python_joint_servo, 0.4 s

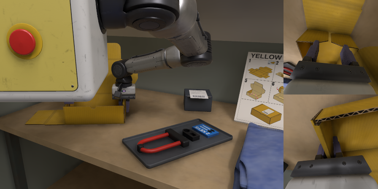R joints 66 29 -93 84 70 -74 56, 544 -142 37, 0 0 -100, -3 100 0, 16. L joints 58 22 -73 85 60 -91 -30, 544 82 85, 1 0 -100, 100 1 1, 63. Torso joints 392. Base. Camera -416 -222 417, 95 1 -31, 0 -100 -1
right.servo_j([1.155, 0.510, -1.620, 1.463, 1.226, -1.289, 0.977])
right.gripper.move(0.016)
left.servo_j([1.014, 0.381, -1.280, 1.491, 1.044, -1.580, -0.528])
left.gripper.move(0.063)
torso.move(0.392)
base.move(0.000, 0.000, 0.000)

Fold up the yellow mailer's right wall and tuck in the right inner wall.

right.servo_j([1.164, 0.503, -1.635, 1.464, 1.210, -1.317, 0.994])
right.gripper.move(0.024)
left.servo_j([1.000, 0.379, -1.284, 1.478, 1.046, -1.569, -0.534])
left.gripper.move(0.064)
